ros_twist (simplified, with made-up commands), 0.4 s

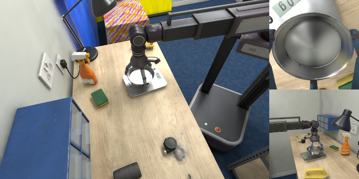R 497 -508 68, 0 0 -100, 98 -17 0, 142, tips 0 -83 145, 69 38 147, -67 37 148. Camera 958 -187 693, -47 -38 -80, -54 84 -8

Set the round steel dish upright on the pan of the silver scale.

twist: {linear: {x: 0.000, y: -0.001, z: -0.047}, angular: {x: 0.00, y: 0.00, z: 0.00}}
gripper: {position: 0.128}
thumb: {thumb_x: 0.000, thumb_y: 0.000, thumb_z: 0.000}
index: {index_x: 0.000, index_y: 0.000, index_z: 0.000}
middle: {middle_x: 0.000, middle_y: 0.000, middle_z: 0.000}
